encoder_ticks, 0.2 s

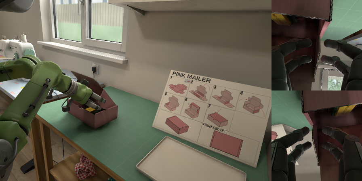R joints -43 -43 32 121 120 82 115, 419 -67 119, 81 1 -59, 5 100 8, 25, tips 18 -22 146, 18 19 147, -18 19 146, -18 -20 146. L joints -29 -57 46 114 -11 -67 -30, 428 121 112, 81 2 -59, -8 99 -8, 21, tips 19 20 131, 18 -17 131, -18 -17 130, -18 17 130. Torso joints 643. Base. Camera 8 -584 417, 75 57 -33, 63 -77 9
1554,1556,2415,3430,3419,2985,3354,25,18,-22,146,18,19,147,-18,19,146,-18,-20,146,1713,1397,2571,3349,1919,1286,1712,21,19,20,131,18,-17,131,-18,-17,130,-18,17,130,643,0,0,2048

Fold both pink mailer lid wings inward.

1531,1537,2427,3452,3396,3021,3348,38,18,-27,146,18,26,147,-18,25,146,-18,-26,146,1691,1380,2566,3385,1916,1256,1735,22,19,20,130,18,-19,131,-18,-19,131,-18,19,130,641,0,0,2048
